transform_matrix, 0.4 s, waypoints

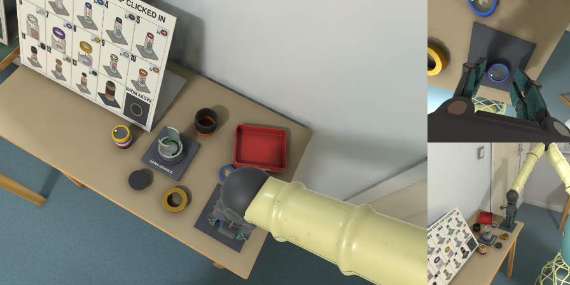R 566 -119 767, -1 0 -100, -22 -98 1, 56. Camera 429 -64 1460, 41 4 -91, 26 -96 8
matrix: 0.976 -0.216 -0.006 0.566 -0.216 -0.976 -0.005 -0.119 -0.005 0.006 -1.000 0.767; gripper: 0.056

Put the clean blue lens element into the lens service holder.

matrix: 0.977 -0.215 -0.003 0.567 -0.215 -0.977 -0.005 -0.120 -0.002 0.005 -1.000 0.759
